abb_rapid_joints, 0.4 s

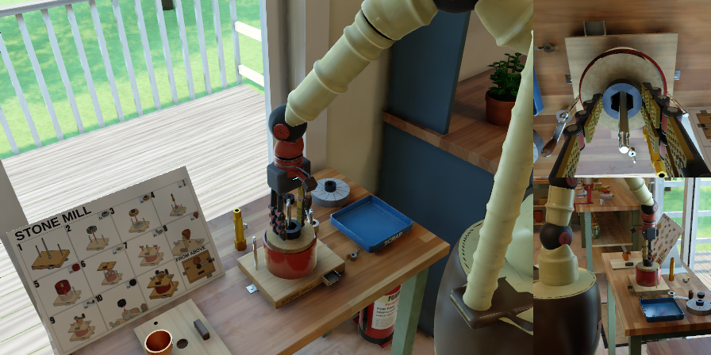R joints -55 13 36 93 0 38 34, 342 446 152, 1 0 -100, -36 93 0, 50. Torso joints 261. Camera -508 666 892, 81 -16 -56, -23 -97 -5
MoveAbsJ [-55.1,12.7,35.5,92.9,-0.3,38.2,34.0], vmax, fine, tool0;
g_MoveTo 50.4;
Set_torso [261.5];

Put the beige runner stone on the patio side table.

MoveAbsJ [-55.1,8.0,31.6,93.3,-0.2,46.3,34.0], vmax, fine, tool0;
g_MoveTo 39.7;
